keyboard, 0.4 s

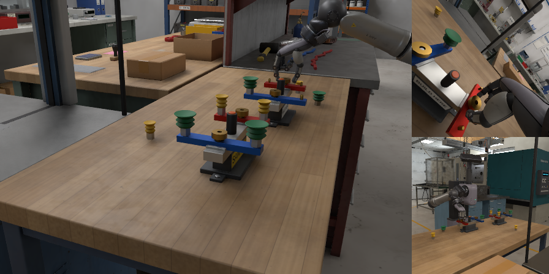R 229 228 1036, 0 100 0, -91 0 42, 19, tips 13 17 104, 13 62 106, 6 36 62, -8 34 55. Base. Camera 1204, 1 37 93, 100 -2 0

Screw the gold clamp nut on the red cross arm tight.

> x5 thumb -1 4 1 index 0 -6 0
